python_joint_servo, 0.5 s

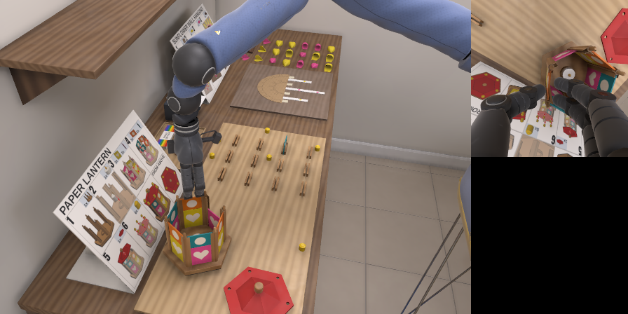R joints 107 14 -113 83 -70 21 40, 850 31 981, -2 6 -100, -50 87 7, 12, tips 0 -18 177, 15 16 178, -15 17 179. Torso joints 686. Base. Camera 550 764 1742, 18 -75 -64, -97 -25 1
arm.servo_j([1.872, 0.236, -1.970, 1.453, -1.226, 0.367, 0.705])
arm.gripper.move(0.012)
arm.move_thumb(0.000, -0.018, 0.177)
arm.move_index(0.015, 0.016, 0.178)
arm.move_middle(-0.015, 0.017, 0.179)
torso.move(0.686)
base.move(0.000, 0.000, 0.000)

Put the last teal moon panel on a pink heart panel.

arm.servo_j([1.948, 0.407, -2.022, 1.652, -1.210, 0.370, 0.473])
arm.move_thumb(0.000, -0.017, 0.177)
arm.move_middle(-0.015, 0.016, 0.178)
